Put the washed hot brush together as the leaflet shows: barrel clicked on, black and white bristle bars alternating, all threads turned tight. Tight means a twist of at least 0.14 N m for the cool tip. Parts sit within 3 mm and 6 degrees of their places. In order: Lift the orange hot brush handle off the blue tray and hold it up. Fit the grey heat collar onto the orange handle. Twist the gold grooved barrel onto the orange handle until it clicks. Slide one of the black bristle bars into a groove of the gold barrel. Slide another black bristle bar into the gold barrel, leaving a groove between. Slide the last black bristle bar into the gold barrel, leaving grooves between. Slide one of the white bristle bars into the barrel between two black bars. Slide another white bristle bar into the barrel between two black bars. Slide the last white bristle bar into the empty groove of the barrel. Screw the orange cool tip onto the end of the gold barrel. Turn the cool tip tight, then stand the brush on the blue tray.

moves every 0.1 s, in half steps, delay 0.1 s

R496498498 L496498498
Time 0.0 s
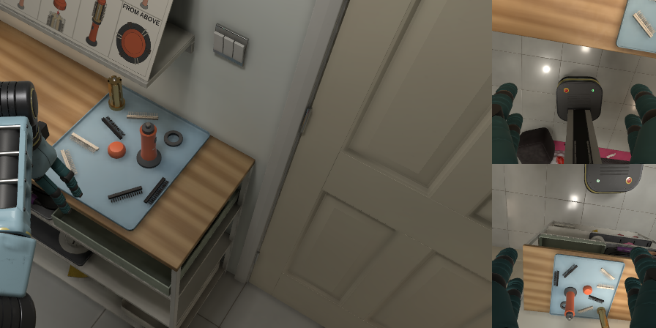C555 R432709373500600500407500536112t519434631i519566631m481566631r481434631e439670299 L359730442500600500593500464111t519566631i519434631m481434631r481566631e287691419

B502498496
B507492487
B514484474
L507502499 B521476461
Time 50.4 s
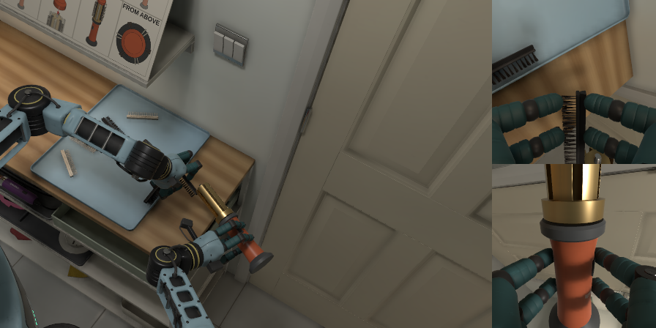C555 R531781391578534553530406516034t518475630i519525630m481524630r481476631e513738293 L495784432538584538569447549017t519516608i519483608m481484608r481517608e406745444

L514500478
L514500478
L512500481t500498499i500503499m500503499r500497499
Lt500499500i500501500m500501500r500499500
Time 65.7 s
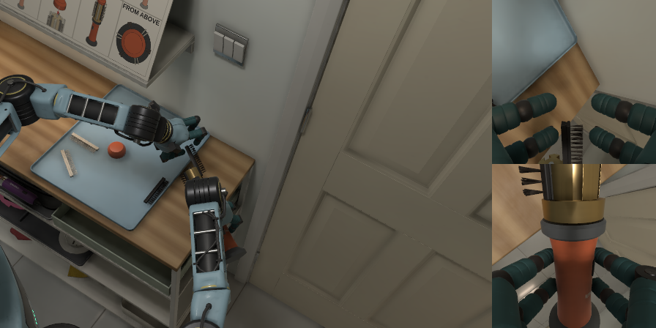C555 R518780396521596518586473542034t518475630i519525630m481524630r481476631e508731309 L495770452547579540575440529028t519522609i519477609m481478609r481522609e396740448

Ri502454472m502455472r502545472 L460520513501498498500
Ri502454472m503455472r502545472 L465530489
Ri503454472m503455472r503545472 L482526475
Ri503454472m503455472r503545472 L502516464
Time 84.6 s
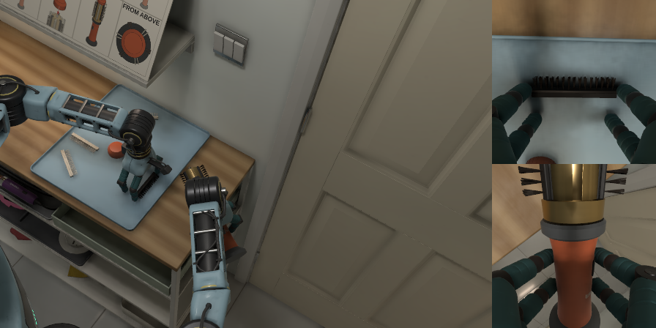C555 R518780396521596518586473542034t518475630i519525630m481524630r481476631e508731309 L466799438500600500452500412086t518551631i519449631m481456632r481543632e390743448

Ri502454472m502455472r502545472 Lt500503500i500498500m500499500r500501500
Ri502454472m502455472r502545472 Lt500504500i500496500m500497500r500503500
Ri502454472m502455472r502545472 Lt500508500i500491500m500487500r500513500
Ri502454472m502455472r502545472 Lt500504501i500495501r500513500
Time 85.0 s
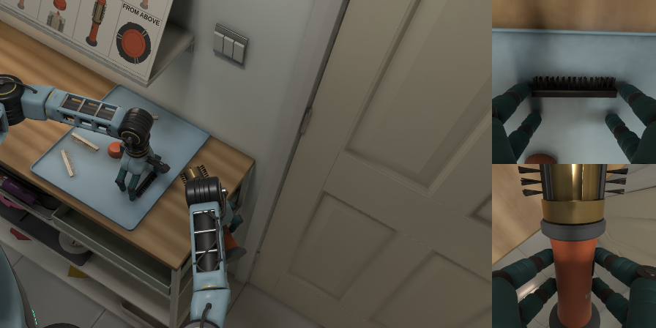C555 R518780396521596518586473542034t518475630i519525630m481524630r481476631e508731309 L465799438499600500452500412096t518557631i519444631m481452632r481547632e389743448

Ri502454472m502455472r502545472 Lt500502500i500498500m500490499r500511499
Ri502454472m502455472r502545472 Lt500499500
Ri502454472m502455472r502545472
Ri502454472m502455472r502545472
Ri502454472m502455472r502545472 Lr500501500
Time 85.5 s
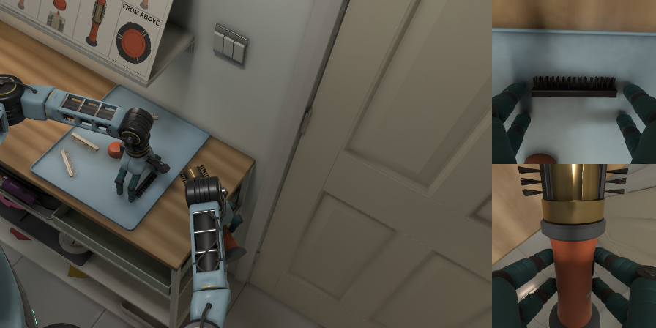C555 R518780396521596518586473542034t518475630i519525630m481524630r481476631e508731309 L465799438499600500452500412099t518558631i519442631m481442631r481558631e389743448

Ri502454472m502455472r502545472
Ri502454472m502455472r502545472
Ri502454472m502455472r502545472
Ri502454472m502455472r502545472 Lt500490500i500510500m500510500r500490500
Ri502454472m502455472r502545472 L499494497t500488500i500513500m500512500r500488500
Ri502454472m502455472r502545472 L499486497t500488499i500512499m500512500r500488500
Ri502454472m502455472r502545472 L499478497t500496498i500501500m500512491r500488491
Ri502454472m502455472r502545472 L499472497500496500500t500502501i500500501m500513486r500487486
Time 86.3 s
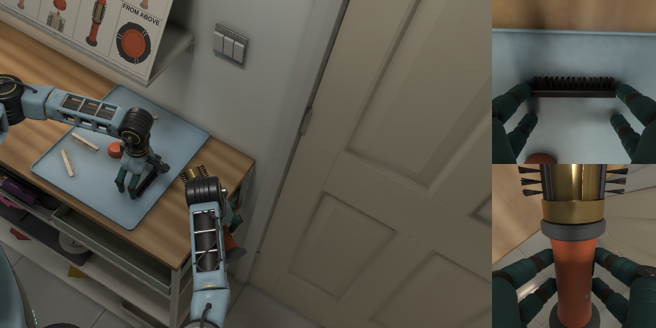C555 R518780396521596518586473542034t518475630i519525630m481524630r481476631e508731309 L465798438499600500452500412085t518549630i519448630m481454631r481546631e389742448

Ri502454472m502455472r502545472 L502470496501488498500m500516483r500484483e506486501
Ri502454472m502455472r502545472 L505472493501476498500m500512486r500487486e506486501
Ri502454472m502455472r502545472 L509480493501462498500m500509490r500490490
Ri502454472m502455472r502545472 L512486492501448498500t500498500i500503500m500498501r500501501
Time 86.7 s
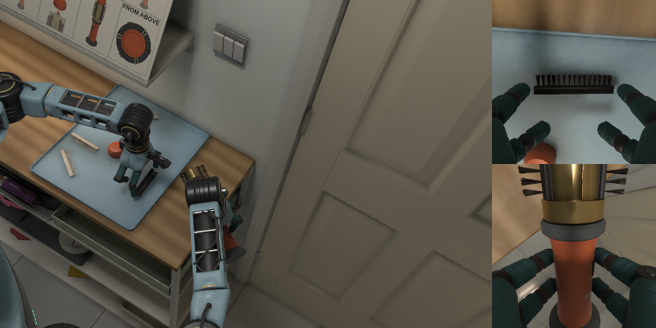C555 R518780396521596518586473542034t518475630i519525630m481524630r481476631e508731309 L466793438500600500460500408088t518552631i519448631m481472613r481528613e390740449

Ri502454472m502455472r502545472 L512494492501436498500t500493500i500510501m500501502r500500502
Ri502454472m502455472r502545472 L512496492501430498500i500508500m500502498r500498498
Ri502454472m502455472r502545472 L509498493501428498500t500490491i500511489m500503497r500498497
Ri502454472m502455472r502545472 L509500495501426498500t500488485i500512485
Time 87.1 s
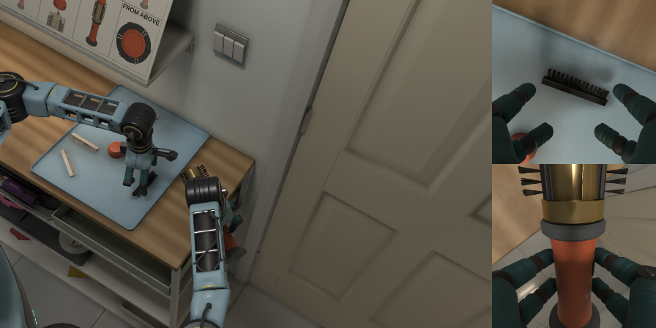C555 R518780396521596518586473542034t518475630i519525630m481524630r481476631e508731309 L468792437501600501496501400073t518545631i519456631m481473612r481527612e392741448

Ri502454472m502455472r502545472 L506500496501426498500t500485483i500514483m500502498r500498498
Ri502454472m502455472r502545472 L506502496500426500500t500488487i500512487m500502498
Ri502454472m502455472r502545472 L507502499498428499500t500490491i500509490
Ri502454472m502455472r502545472 L507502499498428499500t500499500i500501500
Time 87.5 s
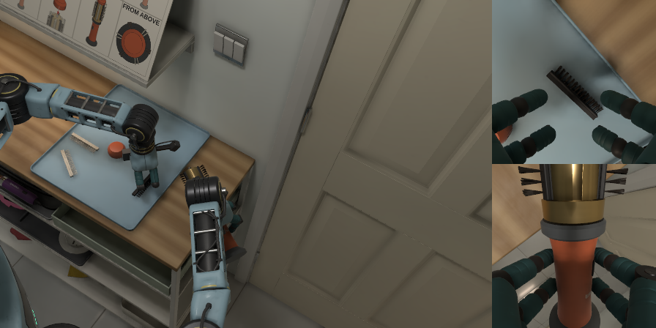C555 R518780396521596518586473542034t518475630i519525630m481524630r481476631e508731309 L470793437501600501538501407040t519528612i519472613m481476610r481525610e394741448

Ri502454472m502455472r502545472 L508504501498426499500t500498499i500504498m500505497r500494497
Ri502454472m502455472r502545472 L507506503500428500500t500501500i500499500m500500499r500500499
Ri502454472m502455472r502545472 L508512508498432499500t500498498i500503498m500502499r500498499
Ri502454472m502455472r502545472 L507514509498442499500t500497498i500504497m500503499r500498499
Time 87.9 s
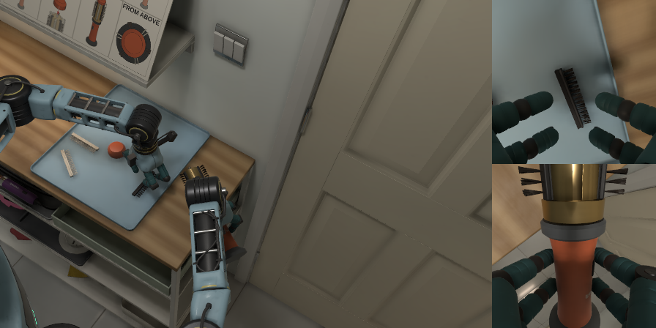C555 R518780396521596518586473542034t518475630i519525630m481524630r481476631e508731309 L471794438501600501573500431035t519526611i519474611m481478608r481522608e395742448

Ri502454472m502455472r502545472 L507514509498456499500
Ri502454472m502455472r502545472 L506510507500472500500t500500499i500499500m500498501r500501501
Ri502454472m502455472r502545472 L503506503t500501500i500499500r500503502
Ri502454472m502455472r502545472 Lt500500501
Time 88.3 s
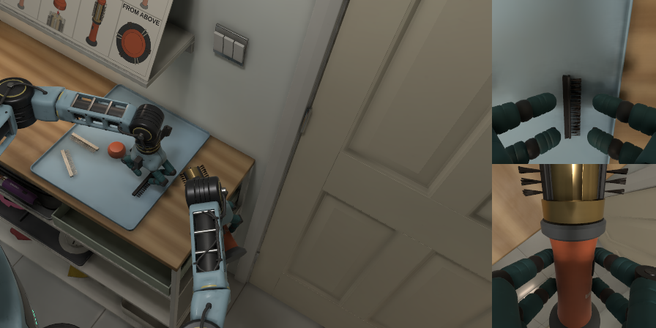C555 R518780396521596518586473542034t518475630i519525630m481524630r481476631e508731309 L472796439501600500587499452031t519524609i519477609m481479608r481521608e396744447

Ri502454472m502455472r502545472 Lt500499500
Ri502454472m502455472r502545472 L497498497500500500500r500501500
Ri502454472m502455472r502545472
Ri502454472m502455472r502545472
Ri502454472m502455472r502545472 L498506499500502500500
Ri502454472m502455472r502545472 L496516498500504500500
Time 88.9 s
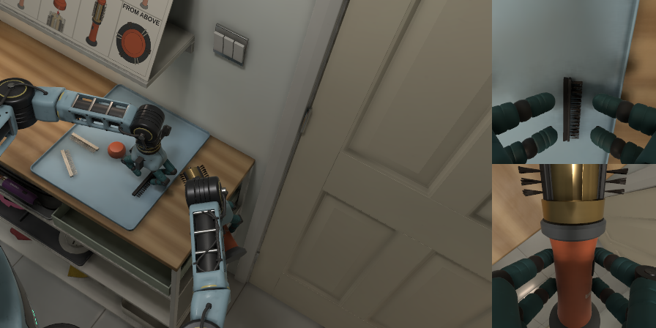C555 R518780396521596518586473542034t518475630i519525630m481524630r481476631e508731309 L472797440501600500588499452030t519523609i519476609m481477609r481524609e396744447

Ri502454472m502455472r502545472 L496528498
Ri502454472m502455472r502545472 L496536498501504503500
Ri502454472m502455472r502545472 L496534498
Ri502454472m502455472r502545472 L499528497500502500500
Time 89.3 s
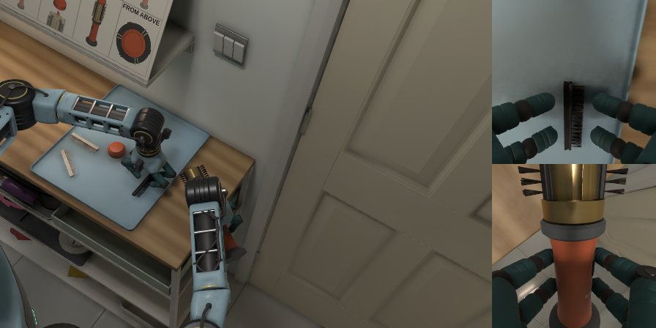C555 R518780396521596518586473542034t518475630i519525630m481524630r481476631e508731309 L472802440500600500587500450030t519523609i519476609m481477609r481524609e396745447

Ri502454472m502455472r502545472 L499516497
Ri502454472m502455472r502545472 L499508497
Ri502454472m502455472r502545472
Ri502454472m502455472r502545472 Lt500497500i500503500m500503500r500496500
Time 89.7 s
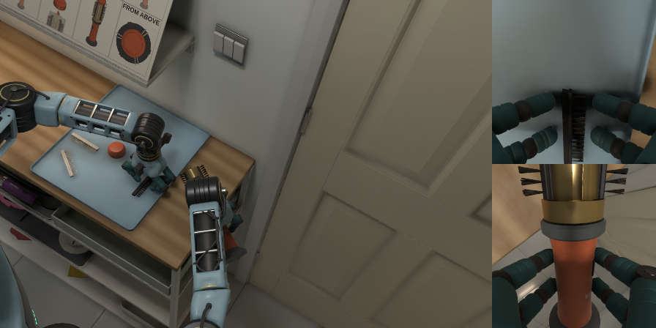C555 R518780396521596518586473542034t518475630i519525630m481524630r481476631e508731309 L472804440500600500587500450030t519523609i519476609m481477609r481524609e396746447

Ri502454472m502455472r502545472 Lt500495500i500505500m500504500r500495500
Ri502454472m502455472r502545472 Lt500495500m500504500r500495500
Ri502454472m502455472r502545472 Lt500495500i500505500m500504500r500495500
Ri502454472m502455472r502545472 Lt500495500i500505500m500504500r500495500
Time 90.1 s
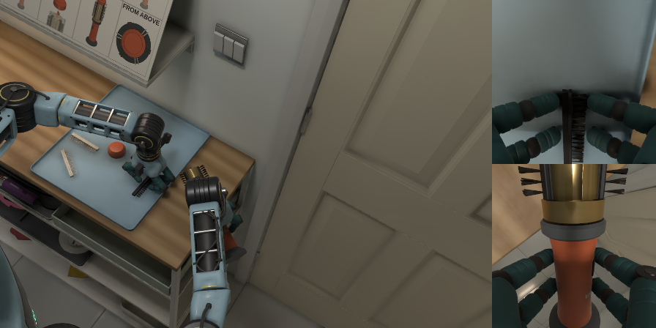C555 R518780396521596518586473542034t518475630i519525630m481524630r481476631e508731309 L472805440500600500587500450020t519517609i519481609m481481609r481519609e396746447

Ri502454472m502455472r502545472 Lt500495500m500504500r500495500
Ri502454472m502455472r502545472 Lt500500499i500501500m500501500r500499500
Ri502454472m502455472r502545472 Lt500499498i500503498m500503498r500498498
Ri502454472m502455472r502545472 Lt500497498i500505497m500505497r500496497
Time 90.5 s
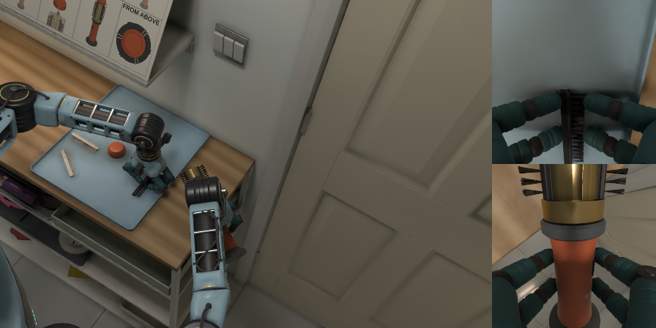C555 R518780396521596518586473542034t518475630i519525630m481524630r481476631e508731309 L472805440500600500587500450018t519516609i519482609m481483609r481517609e396746447

Ri502454472m502455472r502545472 Lt500497498
Ri502454472m502455472r502545472 Lm500504498
Ri502454472m502455472r502545472
Ri502454472m502455472r502545472
Ri502454472m502455472r502545472
Ri502454472m502455472r502545472
Ri502454472m502455472r502545472 L499496497
Ri502454472m502455472r502545472 L499490497
R497496497i502454471m502455472r502545472 L496482498500498500500
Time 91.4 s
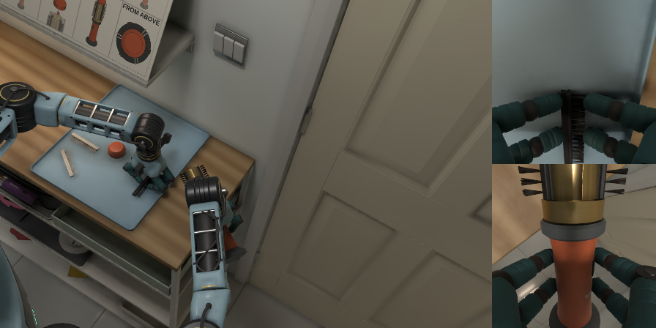C555 R518780396521596518586473542034t518475630i519525630m481524630r481476631e508731309 L472804440500600499587500450017t519516608i519482608m481483608r481516609e396746447

R495496496503498499500i502454471m502455472r502545472 L489468500502494501500
R488496497509496493500i502454472m502455472r502545472 L477460499502484501500
R477498497518492484500i502454472m502455472r502545472 L459454500501466503500e467476510
R463500499528486475500i502454471m502455472r502545472 L443456502498444504500
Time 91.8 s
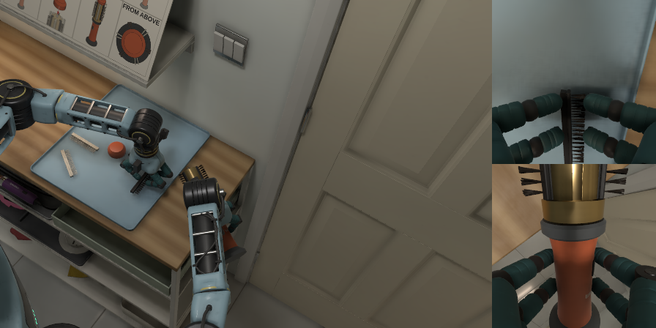C555 R517780396524594522585468543034t518475630i519525630m481524630r481476631e509731307 L469799440500600500591500457017t519516608i519482608m481483608r481516609e393744448

R451502498539482465500i502454471m502455472r502545472 L428460502498424506500
R441502501547478457500i502454472m502455472r502545472 L424464500499410508500
R434504502549478451500i502454472m502455472r502545472 L425468498498404510500
R429504502551478448500i502454472m502455472r502545472 L431470494497402512500
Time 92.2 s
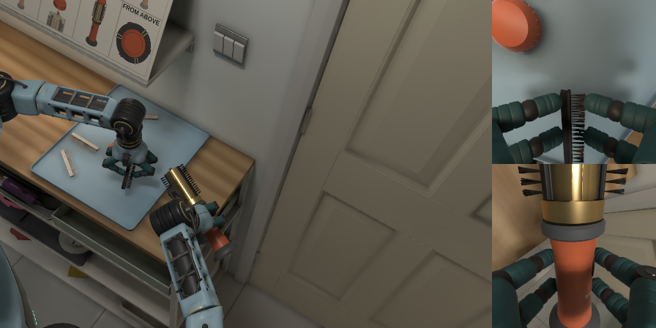C555 R509780397541578547569439540034t518475630i519525630m481524630r481476631e511734299 L457793440497600498600503504017t519516608i519482608m481483608r481516609e382741449

R429506502549478447500i502454472m502455472r502545472e501536487 L435470494496404514500
R431506503550480445500i502454472m502455472r502545472e497544501 L438470493498408514500
R433504504550482443500i502454472m502455472r502545472e493546517 L441470490497412516500
R435506505549484442500i502454472m502455472r502545472e487552529 L445470487499416517500
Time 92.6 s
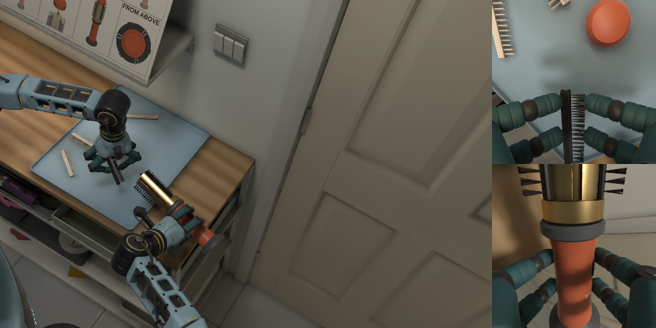C555 R498782398554545571541412525034t518475630i519525630m481524630r481476631e511740298 L446788439492600494583510554017t519516608i519482608m481483608r481516609e375739449

R439502506545486445500i502454472m502455472r502545472e482552538 L451468483499424517500
R446502505539490454500i502454472m502455472r502545472e479548539 L458472482498436514500
R458500502530494465500i502454472m502455472r502545472e481536533 L468476482499454513500
R472500499521496476500i502454472m502455472r502545472 L480482485499470508500
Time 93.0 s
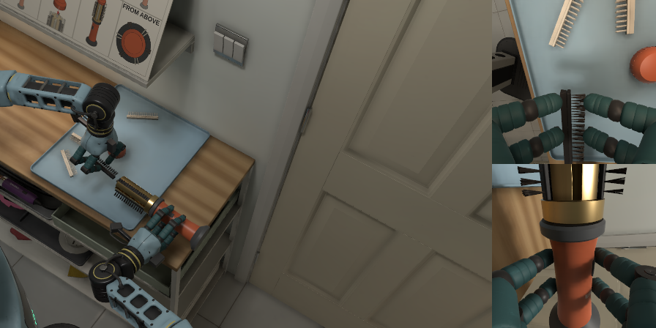C555 R489782400557511581514401504034t518475630i519525630m481524630r481476631e508748304 L439783436488599489555516582017t519516608i519482608m481483608r481516609e370737448

R486498498i502454472m502455472r502545472 L489490491499484506500
Ri502454472m502455472r502545472
Ri502454472m502455472r502545472
Ri502454472m502455472r502545472
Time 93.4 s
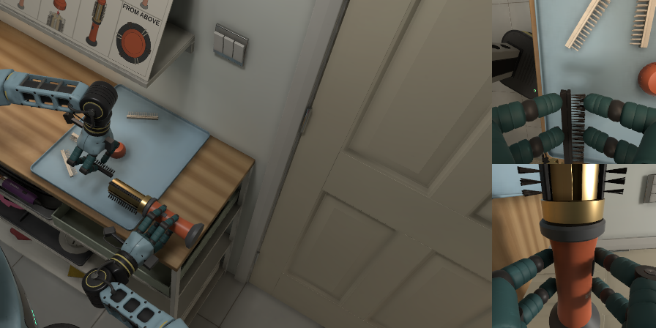C555 R487782400557504582508400499034t518475630i519525630m481524630r481476631e507750306 L438782435486598488549517586017t519516608i519482608m481483608r481516609e370737448

Ri501454472m502455472r502545472
Ri501454472m501455472r502545472
Ri501454472m501455472r501545472 L502498494498500499500
Ri501454472m501455472r501545472 L506498492
Ri501454472m501455472r501545472 L510496487
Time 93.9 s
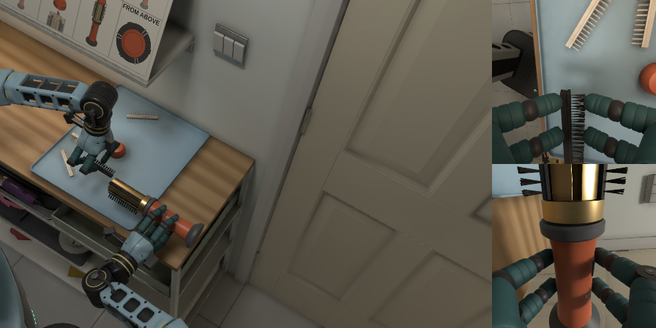C555 R487782400557504582508400499034t518475630i519525630m481524630r481476631e507750306 L438782435486598487549518585017t519516608i519482608m481483608r481516609e370737448

Ri501454472m501455472r501545472 L513496484498498499500
Ri501454472m501455472r501545472 L514496482
Ri501454472m501455472r501545472 L515498485
Ri501454472m501455472r501545472 L512500488
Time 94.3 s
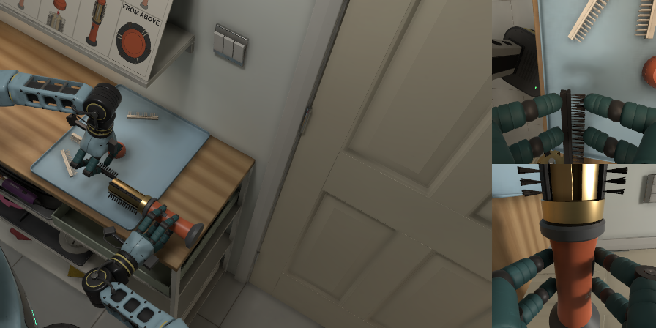C555 R487782400557504582508400499034t518475630i519525630m481524630r481476631e507750306 L441782433486598487548519586017t519516608i519482608m481483608r481516609e373737449

Ri501454472m501455472r501545472 L510500491
Ri501454472m501455472r501545472
Ri501454472m501455472r501545472 L502498494
Ri501454472m501455472r501545472
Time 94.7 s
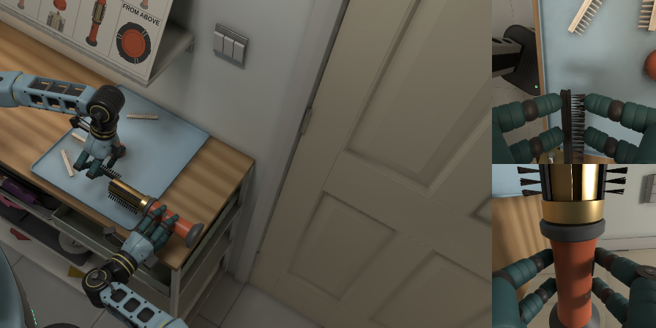C555 R487782400557504582508400499034t518475630i519525630m481524630r481476631e507750306 L442782432486598486548519586017t519516608i519482608m481483608r481516609e374737449

Ri501454472m501455472r501545472
Ri501454472m501455472r501545472 L499498497
Ri501454472m501455472r501545472 Lt500498500m500504497
Ri501454472m501455472r501545472 L502498496
Ri501454472m501455472r501545472 L505498493
Ri501454472m501455472r501545472 L511500489
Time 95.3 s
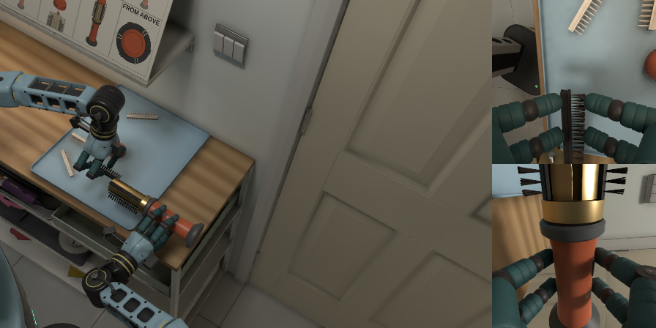C555 R487782400557504582508400499034t518475630i519525630m481524630r481476631e507750306 L442782432486598486548519586017t519516609i519483608m481483608r481516609e375738449

Ri501454472m501455472r501545472 L517500486
Ri501454472m501455472r501545472 L522500485
Ri501454472m501455472r501545472 L519500486
Ri501454472m501455472r501545472 L515500489t500499499i500502499m500502499r500498499
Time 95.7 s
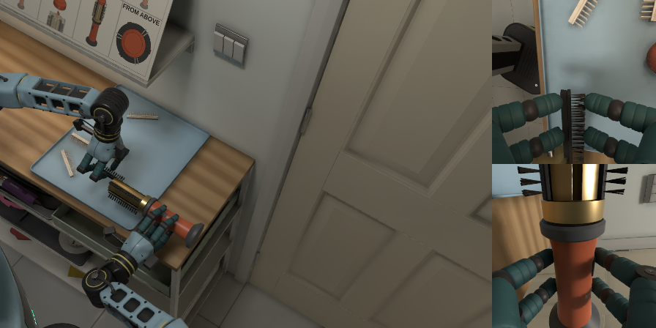C555 R487782400557504582509400499034t518475630i519525630m481524630r481476631e507750306 L445782430486598486548519586017t519516609i519483608m481483608r481516609e378738449

Ri501454472m501455472r501545472 Lt500499500i500501500m500501500r500499500
Ri501454472m501455472r501545472 L502498494t500502500i500498500m500498500r500502500
Ri501454472m501455472r501545472 Lt500504500i500496500m500496500r500504500
Ri501454472m501455472r501545472 L500498496t500505500i500495500m500495500r500505500
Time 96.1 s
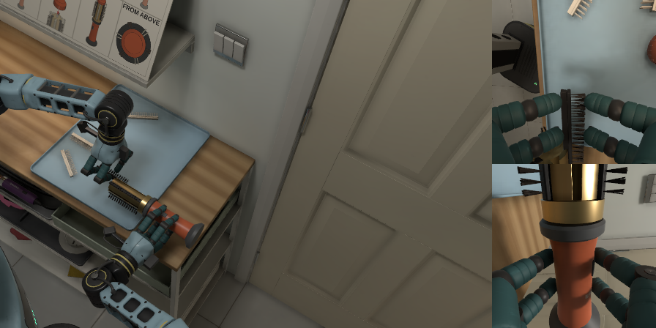C555 R487782400557504582508400499034t518475630i519525630m481524630r481476631e507750306 L447782430486598486548519586020t519517610i519481609m481482608r481518609e380738449

Ri501454472m501455472r501545472 Lt500505500m500497500
Ri501454472m501455472r501545472 Li500499500
Ri501454472m501455472r501545472 Lm500499500
Ri501454472m501455472r501545472 L493498501
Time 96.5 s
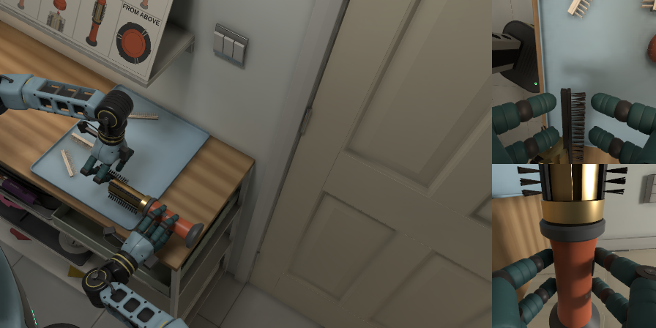C555 R487782400557504582508400499034t518475630i519525630m481524630r481476631e507750306 L447782429486598486548519586029t519523610i519477609m481478608r481522609e380738449

Ri501454471m501455471r501545471 L479496508
Ri501454471m501455471r501545471 L464496517
Ri501454472m501455472r501545472 L450494526
Ri501454472m501455472r501545472 L444494530
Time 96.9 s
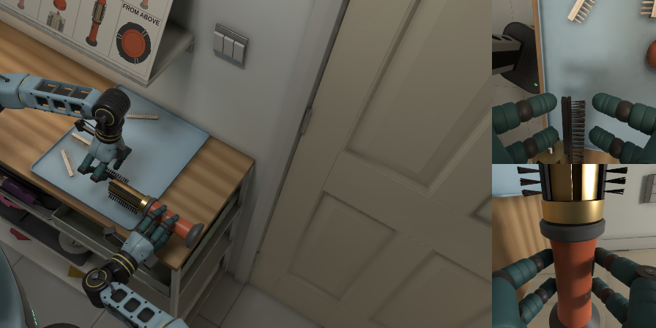C555 R487782400557504582508400499034t518475630i519525630m481524630r481476630e507750306 L443782431486598486548519586029t519523610i519478609m481478609r481522609e374738449

Ri501454472m501455472r501545472 L444494528
Ri501454471m501455471r501545471 L449494513
Ri501454471m501455471r501545471 L455494483502496501500
Ri501454472m501455472r501545472 L467496460
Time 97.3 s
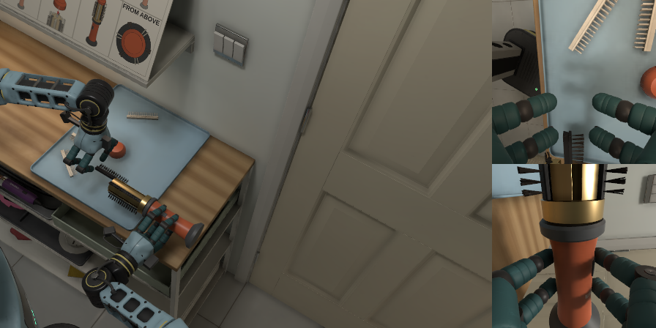C555 R487782400557504582508400499034t518475630i519525630m481524630r481476630e507750306 L434781435487598486548518586029t519523610i519478609m481478609r481522609e365736447

Ri501454472m501455472r501545472 L490498457
Ri501454471m501455471r501545471 L513500464499498502500
Ri501454471m501455471r501545471 L532502470
Ri501454471m501455471r501545471 L543502471
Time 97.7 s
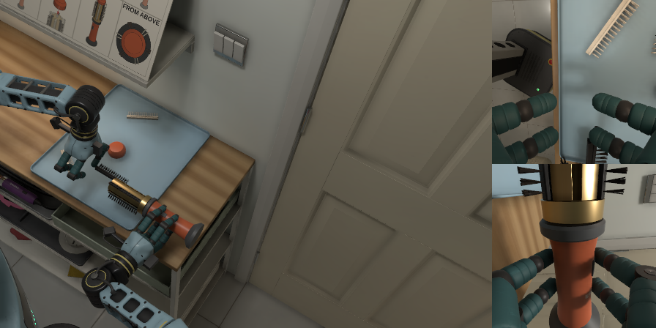C555 R487782400557504582508400499034t518475630i519525630m481524630r481476630e507750306 L433781429487598487546518587029t519523610i519478609m481478609r481522609e367737448

Ri501454472m501455472r501545472 L546502470
Ri501454472m501455472r501545472 L546502470
Ri501454471m501455471r501545471 L543502471
Ri501454471m501455471r501545471 L537502475e547498503
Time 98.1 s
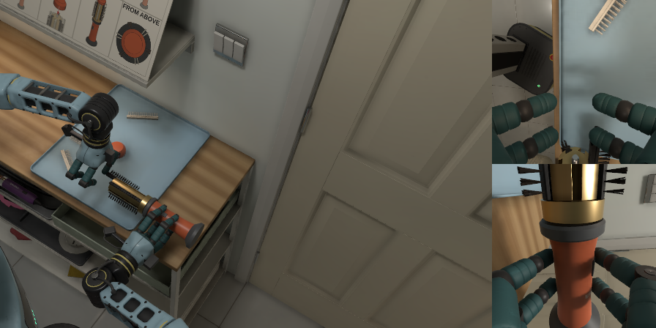C555 R487782400557504582508400499034t518475630i519525630m481524630r481476631e507750306 L441782425486598486546519587029t519523610i519478609m481478609r481522609e376738449

Ri501454471m501455471r501545471 L528500481e537498501
Ri501454472m501455472r501545472 L519500486
Ri501454472m501455472r501545472
Ri501454471m501455471r501545471
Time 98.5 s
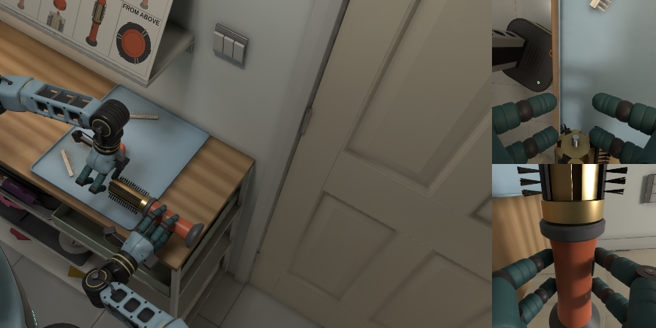C555 R487782400557504582508400499034t518475630i519525630m481524630r481476631e507750306 L446782422486598486546519587029t519523610i519478609m481478609r481522609e380738449

hold
hold
L496496500i500499501m500499501r500501500
L489494504r500502500
L478494517i500499500
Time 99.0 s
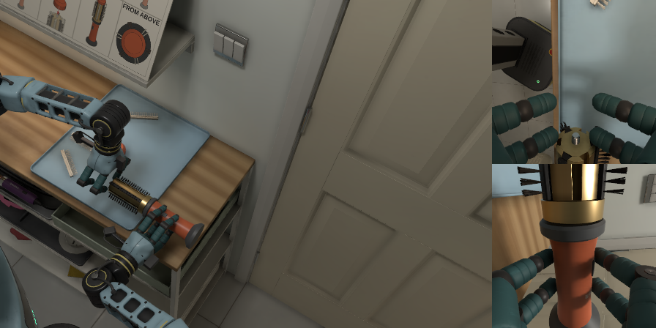C555 R487782400557504582508400499034t518475630i519525630m481524630r481476630e507750306 L446782423486598486546518587029t519523610i519477609m481477609r481523609e380738449

L466496533503500499500m500499500r500501500
L455506559503502497500
L446516581505502493500
L441530601508502491500
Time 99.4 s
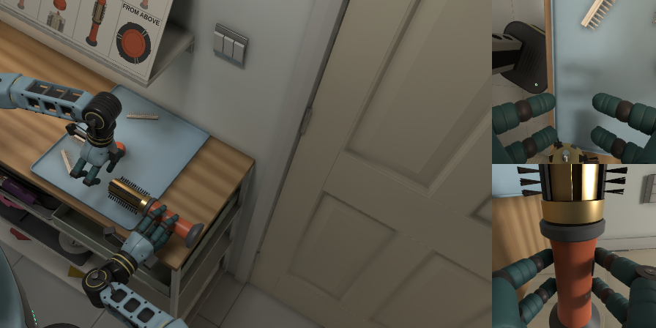C555 R487782400557504582508400499034t518475630i519525630m481524630r481476630e507750306 L439783431488599488547517587030t519523610i519477609m481476609r481524609e370737448

L440538616511502489500
L439542622514504488500
L438544624514504487500
L441542616514504487500
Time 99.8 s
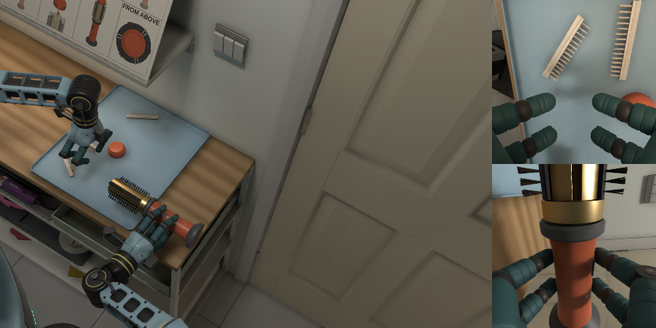C555 R487782400557504582508400499034t518475630i519525630m481524630r481476630e507750306 L429790451495600493549509587030t519523610i519477609m481476609r481524609e356736444

L446536605514502488500
L457526580512502492500
L470518555
L484510528
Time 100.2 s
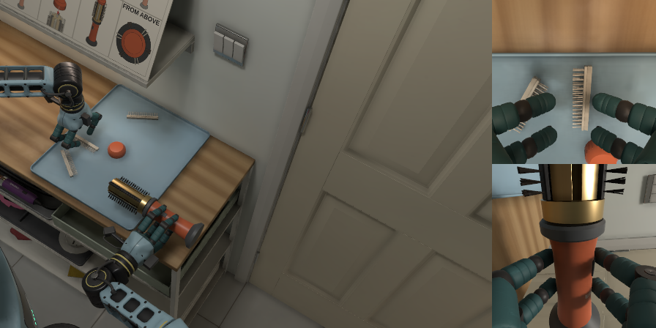C555 R487782400557504582508400499034t518475630i519525630m481524630r481476630e507750306 L421796466500600499551501586030t519523610i519477609m481476609r481524609e349734441

L493504512
hold
hold
hold
L501508494
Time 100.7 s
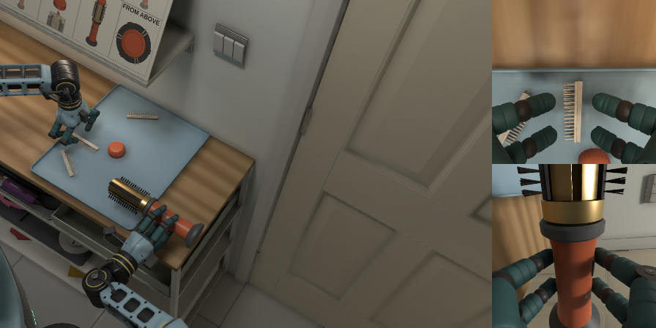C555 R487782400557504582508400499034t518475630i519525630m481524630r481476630e507750306 L420796468500600500551500586030t519523610i519477609m481476609r481524609e349734441

L501520492
L499532491
L501536494
L500534496
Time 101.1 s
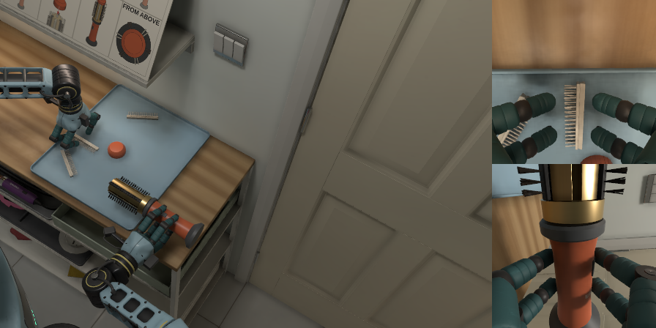C555 R487782400557504582508400499034t518475630i519525630m481524630r481476630e507750306 L420801468500600500551500586030t519523610i519477609m481476609r481524609e349734441

L499526497
L499516497
hold
Lt500501500
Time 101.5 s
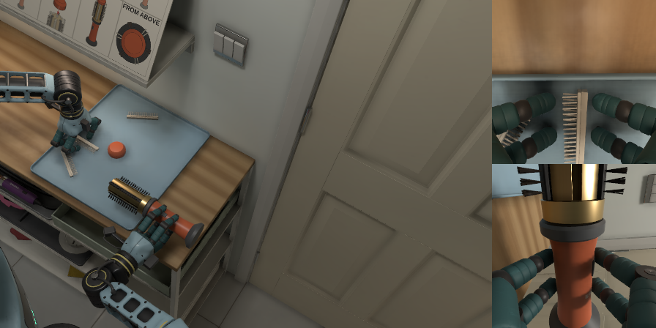C555 R487782400557504582508400499034t518475630i519525630m481524630r481476630e507750306 L420804468500600500551500586030t519523609i519477609m481476609r481524609e350735441

Lt500495500i500505500m500505500r500495500
hold
Lt500495500i500505500m500505500r500495500
Lt500495500i500505500m500505500r500495500
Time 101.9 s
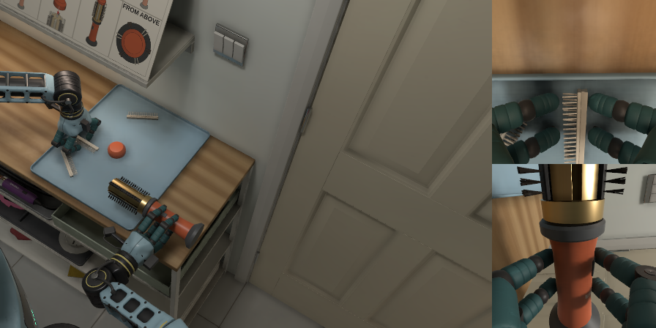C555 R487782400557504582508400499034t518475630i519525630m481524630r481476630e507750306 L420805468500600500551500586021t519518609i519481609m481480609r481520609e350735441

Lt500495500i500505500m500505500r500495500
Lt500501500i500499500m500505500r500495500
Lt500499499i500501499m500501499r500499499
Lt500497498i500504497m500503497r500497497
Lt500496498i500506497m500504497r500496497
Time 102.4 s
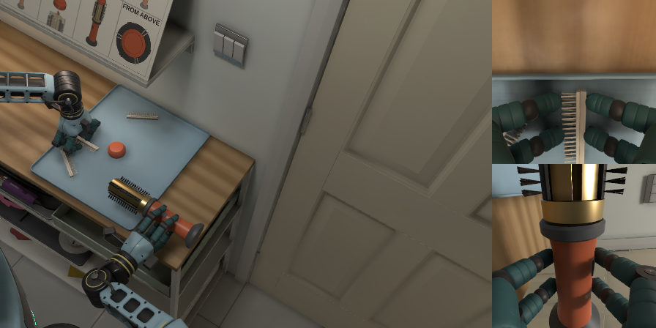C555 R487782400557504582508400499034t518475630i519525630m481524630r481476630e507750306 L420805468500600500551500586018t519517609i519482609m481483609r481517609e350735441

hold
hold
L497492497
L499484497
R499496497499500502500 L502470494502502496500
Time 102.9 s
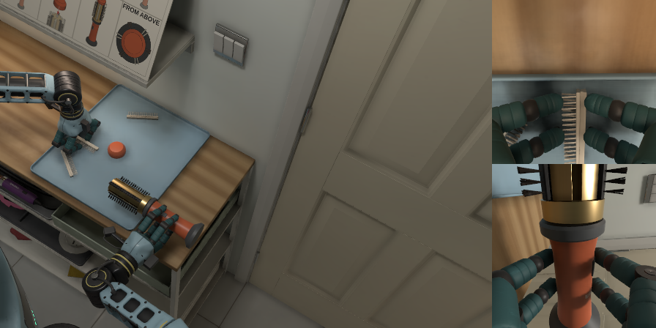C555 R487782400557504582508400499034t518475630i519525630m481524630r481476630e507750306 L420804468500600500551500586016t519516608i519483608m481484608r481517608e349735441

R501494498495502507500 L509458493504504495500
R504490500486504518500 L526448489509512489500
R507486503477508529500e506478496 L543444486513518484500
R511482505467514542500e506470501 L563446481518526477500
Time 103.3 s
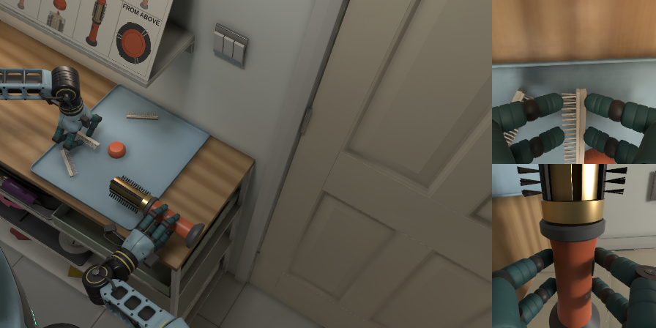C555 R488781400558515580517402506034t518475630i519525630m481524630r481476630e508749305 L424796467505600504555493583016t519516609i519483608m481484608r481517608e349734441

R514480508459518550500e503468508 L575450478520532474500
R514478508454520556500e500466515 L584454477523538471500
R514476508453522558500e498466521 L587458479525538472500
R514476508454524556500 L587458479529538473500
